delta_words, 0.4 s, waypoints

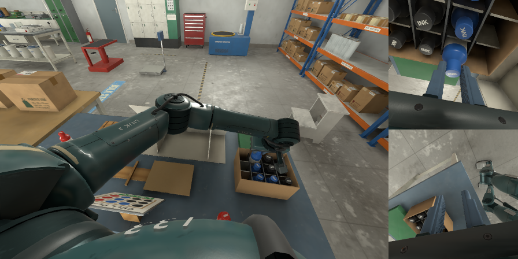R 440 262 59, 0 100 0, -39 0 -92, 27. L 259 454 363, 8 90 42, -99 1 17, 23. Base. Head 23 43. Camera 586, 0 68 73, 100 0 0

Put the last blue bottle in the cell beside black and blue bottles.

R right 0 L down 35 near 1 tipaway 0 close 2 B500500500
